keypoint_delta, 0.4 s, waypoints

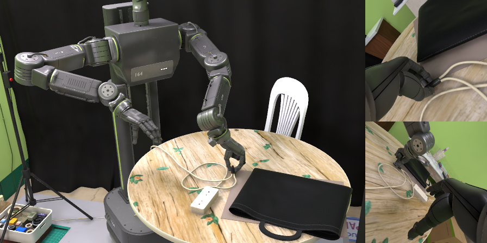R -149 650 1268, 18 95 -25, 88 -27 -40, 81, tips 13 -10 103, 18 89 104, 3 90 105, -11 90 102, -24 88 86. L 143 781 1281, -11 99 0, -99 -11 3, 8, tips 13 -28 104, 20 -48 105, 4 -49 105, -9 -36 47, -18 -35 43. Camera 1530, -2 42 91, 100 4 0

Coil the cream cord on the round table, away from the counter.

R500500500 L510429552508501499493499500t503480492i498511495m501509495r500500500l500500500
